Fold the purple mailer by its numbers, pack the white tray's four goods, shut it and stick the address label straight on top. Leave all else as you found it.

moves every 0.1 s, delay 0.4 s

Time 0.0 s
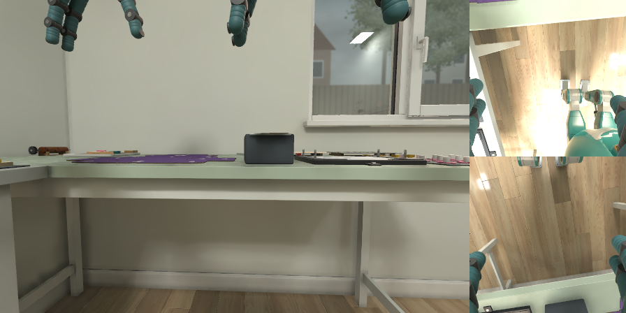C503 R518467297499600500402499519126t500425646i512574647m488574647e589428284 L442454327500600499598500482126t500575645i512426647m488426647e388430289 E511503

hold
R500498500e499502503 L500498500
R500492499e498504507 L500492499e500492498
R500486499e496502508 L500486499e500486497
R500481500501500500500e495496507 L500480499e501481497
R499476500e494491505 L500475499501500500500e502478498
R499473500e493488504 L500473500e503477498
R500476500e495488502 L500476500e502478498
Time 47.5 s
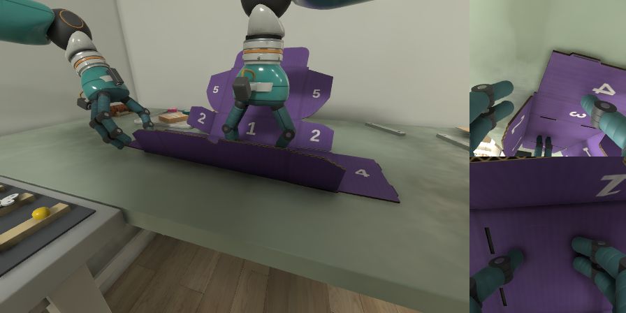C524 R509533328499600501409498541051t500465646i512533647m488535647e574469289 L447531343549585479523510597070t500544645i512457645m488457645e381473292 E513525

Rt500502500m500500501 L524494517
Rm500499500 L527495508
L528496498m500503500
Ri500502501 L524498492
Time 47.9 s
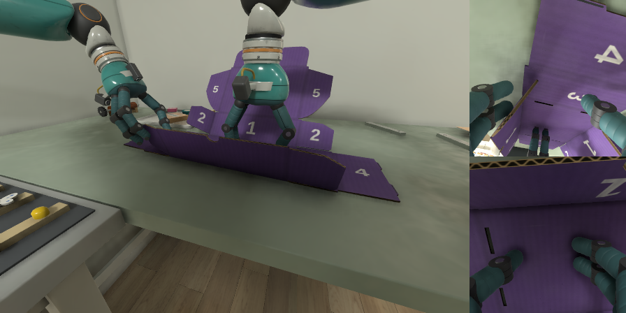C525 R509532328499600501409498541051t500465646i512533647m488535647e574468289 L456529347548585479524511597070t500544645i512457645m488456645e387474298 E513525

Rt500504500i500499500m500498500 L517499491
Rt500507499i500495499m500495499 L506500495
Rt500510498i500493499m500492499 L494500500
Ri500493499m500493499 L482501505e492496494
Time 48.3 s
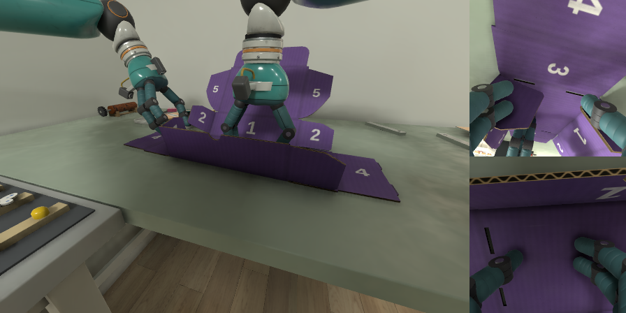C525 R509532328499600501409498541053t500465646i512536647m488534647e574468289 L466526351548585479524511597070t500544645i512457645m488456645e394476303 E513525

Rt500507499 L470501509e490494493
Rt500501500i500497500m500498500 L464500511m500499500e489494492
Rt500499501i500499501m500500501 L463498511e490495493
Rt500498501m500501501 L469497509e492496494
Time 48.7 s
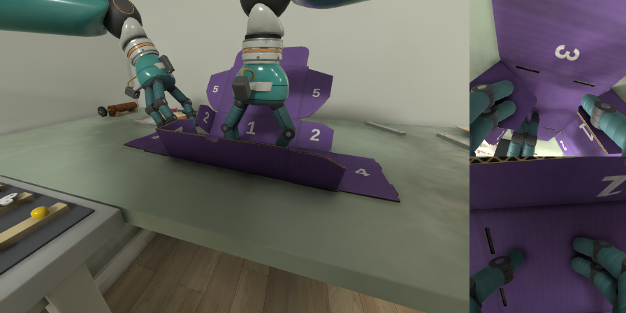C525 R509533328499600501409499541048t500467645i512533646m488532646e573468289 L471526348548585479524511597069t500544645i512457645m488459645e394476303 E513525

Rt500497501i500500501 L479497506m500499500e495497496
Rm500502501 L488498504500500500500e498497499
Rt500496501i500501500
Rm500503500
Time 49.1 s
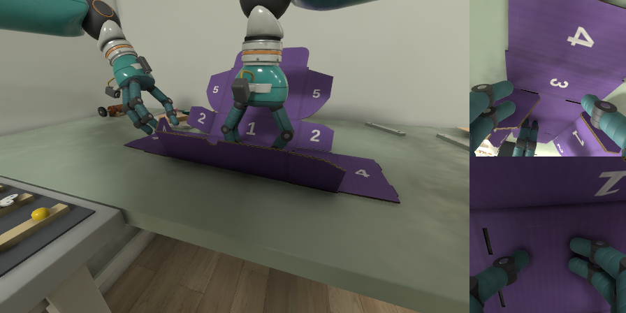C525 R509533328498600501409498541041t500472644i512531646m488529646e574469289 L456525352549585479523511597069t500544645i512457645m488458645e390474300 E513525

Ri500502500
hold
hold
Rt500495501
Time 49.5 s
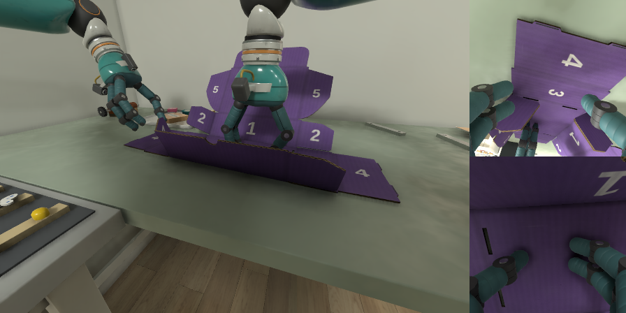C525 R509533328498600501409498541041t500471644i512530646m488529646e574469289 L450524354549585479523511597069t500544645i512457645m488458645e389473299 E513525

hold
L500501500
hold
L500501501
Rm500503501
Lt500497496i500504494m500504494
L500500501499497501500t500493491i500505493m500504493
L500500501499494502500t500492489i500504493m500504493
L499500502498490504500t500497494i500504493m500504493
L498500503497487505500t500499497i500504493m500505493
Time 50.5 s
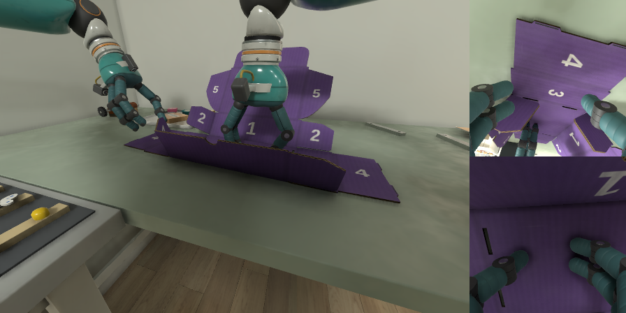C525 R509533328499600501409498541042t500471644i512531646m488530646e573469289 L450525354549585479523511597069t500544645i512457645m488458645e389473299 E513525

L497499504497485506500m500503495
L497499504497484507500t500500499
L498499504497484507500t500498497
L498499504497484506500t500498502i500503499m500502499
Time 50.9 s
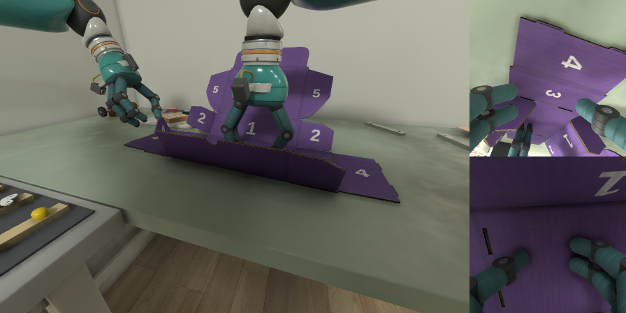C525 R509533328498600501409498541042t500471644i512531646m488530646e573469289 L450525354548586482514513598055t500536634i512464637m488464637e388472299 E513525

L498499503496484506500t500501502i500501500m500500501
L498499503496484507500t500500499m500500501
L498500504497485507500i500499501
L498500504497485506500
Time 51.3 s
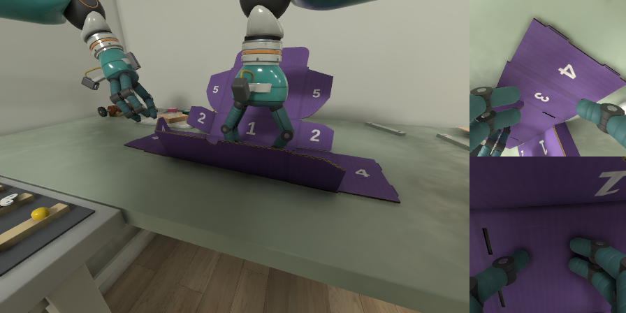C525 R509533328498600501409498541042t500471644i512531646m488530646e573469289 L449524356542590489489518598051t500535632i512467632m488467632e387470298 E513525

L498499504497484506500
L498499504497484507500e504493504
L498499504496484507500e505493504
L498499504496484506500
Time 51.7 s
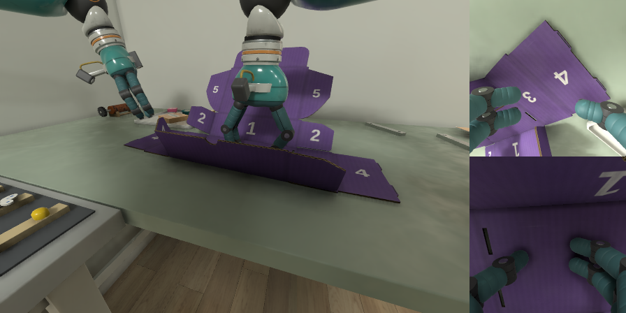C525 R509533328498600501409498541042t500471644i512531646m488530646e573469289 L448524357535593493464520591050t500534632i512468632m488467632e387468298 E513525

L498500504497484506500
L499500504497484507500
L499499504497484507500
L499499505497484506500
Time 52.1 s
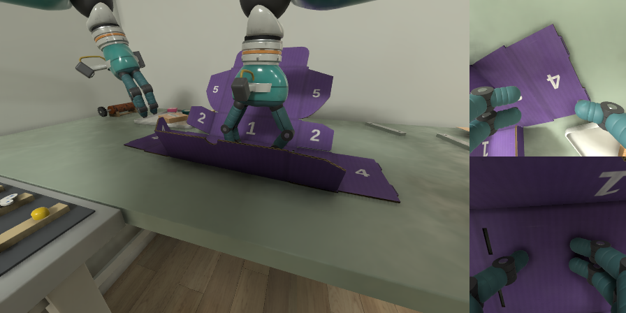C525 R509533328498600501409498541042t500471644i512531646m488530646e573469289 L447523359527596496441520578050t500534631i512467632m488467633e389466300 E513525

L498501504496484506500
L498505504497485506500
L500518502498490505500
L501531501499494503500
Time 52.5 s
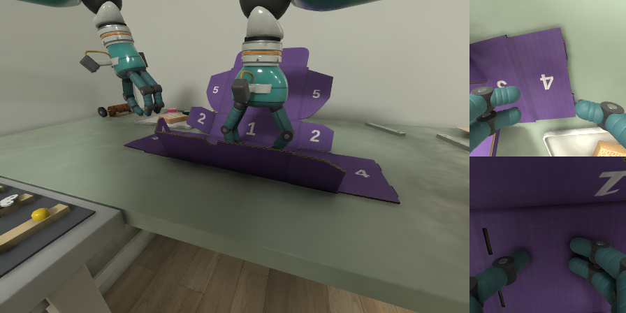C525 R509533328498600501409498541042t500471644i512531646m488530646e573469289 L446523360518598498422516561050t500534631i512467632m488467633e391465302 E513525

L502532500
L501524500
L502515500e501503501
L502509500
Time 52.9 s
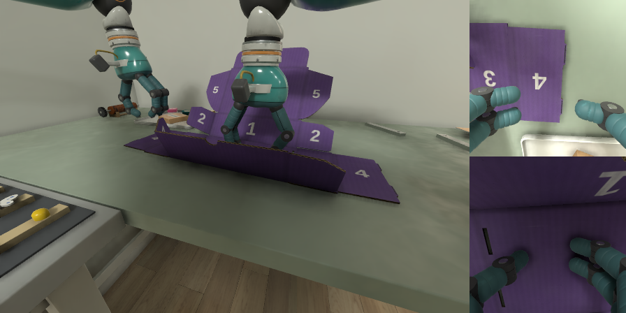C525 R509533328498600501409498541042t500471644i512531646m488530646e573469289 L445526362510599496410511542050t500534631i512467632m488467633e395466304 E513525

L500504500
hold
hold
L502502499m500500499
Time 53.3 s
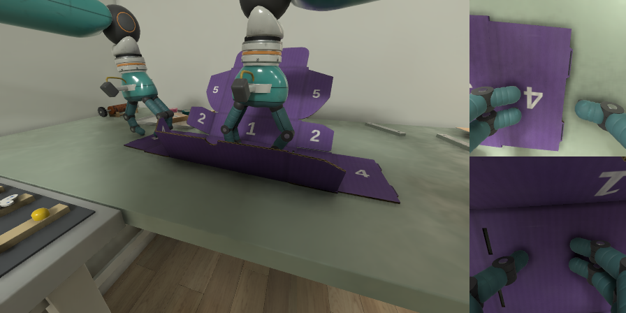C525 R509533328498600501409498541042t500471644i512531646m488530646e574469289 L446537362510599496409510540050t500534631i512467632m488467633e396470305 E513525

L504503498
L506503498
L507502498
L506502498
L505502498
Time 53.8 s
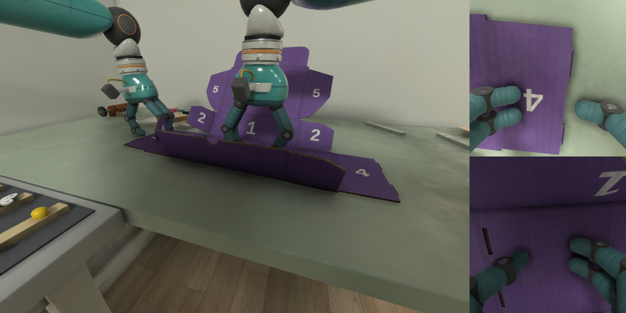C525 R509533328498600501409498541042t500471644i512531646m488530646e574469289 L446538361509600497409510540050t500534631i512467632m488467632e396470305 E513525

L504500499
L503497499
L503494499t500499501
L504490499t500498500
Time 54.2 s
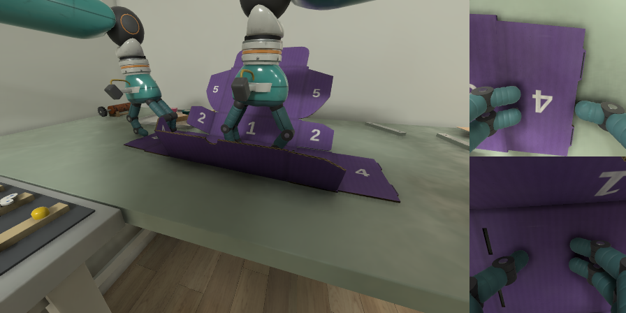C525 R509533328498600501409498541042t500471644i512531646m488530646e574469289 L448538361509600497409510540050t500534630i512467632m488467632e396470305 E513525

L505488499
L506486498t500496499
L508485497t500495499
L511485496t500493498
